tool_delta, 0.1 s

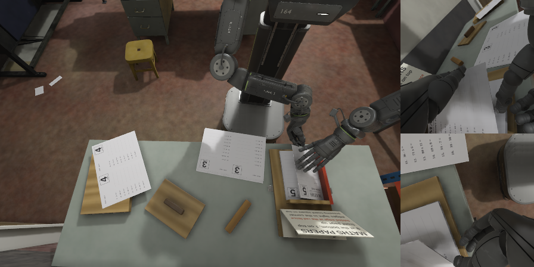R 369 718 271, 40 41 -82, -18 91 37, 14, tips 13 26 104, 18 53 105, 3 53 105, -10 53 102, -23 55 92. L 387 698 221, -10 99 -7, 80 12 58, 26, tips 47 -87 63, 22 -121 81, 3 -129 86, -15 -122 82, -33 -103 71. Base. Camera 1484, -4 91 41, 100 4 0

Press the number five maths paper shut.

R500504480507500500500t500500500m500500500r500500500l500500500 L496504543495500500500t501500500i500500501m500500500r499500500l500500500 B500500500
